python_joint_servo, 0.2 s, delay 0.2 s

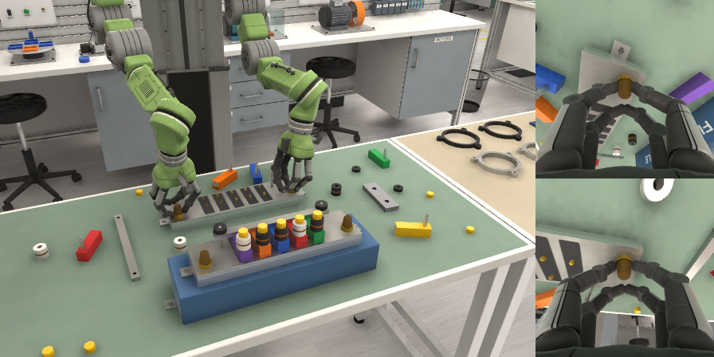R joints -18 7 62 15 39 -118 125, 495 -67 46, -20 -8 -98, 38 -92 0, 19, tips 18 -18 144, 18 17 144, -18 6 140, -18 -6 141. L joints 11 -25 60 63 51 -115 -121, 464 219 50, 11 -20 -97, 86 51 -1, 13, tips 19 14 144, 18 -15 144, -18 -5 145, -18 4 144. Torso joints 773. Base. Camera 1433 -18 680, -84 16 -52, 19 98 0
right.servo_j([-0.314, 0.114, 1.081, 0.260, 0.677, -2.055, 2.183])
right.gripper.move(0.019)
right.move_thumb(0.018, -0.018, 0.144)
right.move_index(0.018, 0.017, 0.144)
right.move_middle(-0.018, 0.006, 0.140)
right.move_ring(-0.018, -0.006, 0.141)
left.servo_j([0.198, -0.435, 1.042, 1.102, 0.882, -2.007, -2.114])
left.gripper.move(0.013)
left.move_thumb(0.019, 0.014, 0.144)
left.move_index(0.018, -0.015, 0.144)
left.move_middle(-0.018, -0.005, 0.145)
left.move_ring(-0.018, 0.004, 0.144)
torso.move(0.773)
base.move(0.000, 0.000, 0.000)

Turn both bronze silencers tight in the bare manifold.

right.servo_j([-0.324, 0.123, 1.074, 0.252, 0.673, -2.056, 2.194])
right.gripper.move(0.036)
right.move_thumb(0.018, -0.025, 0.148)
right.move_index(0.018, 0.026, 0.147)
right.move_middle(-0.018, 0.023, 0.147)
right.move_ring(-0.018, -0.025, 0.147)
left.servo_j([0.199, -0.439, 1.035, 1.110, 0.872, -1.996, -2.130])
left.gripper.move(0.000)
left.move_thumb(0.019, -0.025, 0.116)
left.move_index(0.019, 0.037, 0.095)
left.move_middle(-0.018, 0.045, 0.092)
left.move_ring(-0.018, -0.045, 0.092)
